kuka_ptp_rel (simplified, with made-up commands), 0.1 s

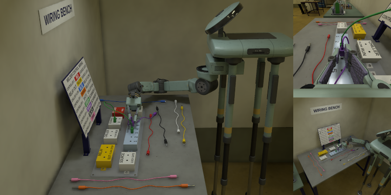R joints 39 76 -76 113 -74 47 -25, 662 342 91, 0 91 -42, 100 0 0, 14. Torso joints 599. Base. Camera 477 1976 877, 6 -93 -37, -100 -5 -3

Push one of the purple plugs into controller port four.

PTP_REL {A1 0.04, A2 -0.12, A3 -0.16, A4 0.03, A5 -0.10, A6 -0.08, A7 -0.09}
GRIP(0.5)
